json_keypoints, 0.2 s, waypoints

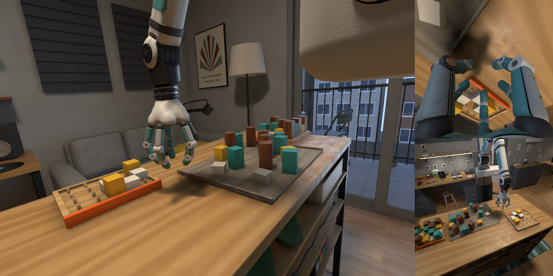R 573 85 104, 1 0 -100, -2 100 0, 62, tips 0 -39 146, 37 -12 147, 23 31 146, -22 31 147, -37 -12 146. Base. Camera 122 285 257, 81 -55 -22, -58 -81 -8
{"arm": {"points": [572.2, 85.5, 224.5, 573.6, 44.5, 104.5, 572.3, 126.4, 104.5], "thumb": [0.0, -39.5, 146.4], "index": [36.9, -12.2, 146.5], "middle": [22.9, 31.4, 146.4], "ring": [-22.4, 31.2, 146.5], "little": [-36.8, -12.1, 146.3]}, "base": [0.0, 0.0, 0.000]}

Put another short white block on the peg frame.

{"arm": {"points": [542.4, 29.4, 224.0, 540.2, -12.5, 104.3, 543.2, 69.8, 103.7], "thumb": [0.0, -39.3, 146.4], "index": [37.1, -12.2, 146.4], "middle": [23.3, 31.4, 146.3], "ring": [-22.7, 31.5, 146.6], "little": [-36.9, -12.2, 146.3]}}
